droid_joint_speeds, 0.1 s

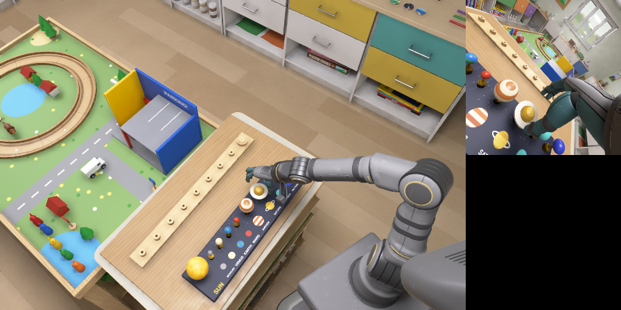R joints 60 20 76 126 -40 12 21, 471 118 890, 5 5 -100, 91 40 6, 66, tips 12 0 105, 18 79 106, 3 79 105. Torso joints 474. Base. Camera 17 453 1970, 47 -25 -85, -53 -85 -4

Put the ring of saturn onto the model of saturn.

[1.91, -0.10, 1.85, 0.35, 0.08, -0.33, 0.00, 0.17, 0.000, 0.000, 0.000, -0.009, -0.008, 0.001, 0.000, 0.000, 0.000, 0.000, 0.000, 0.000, 0.00]
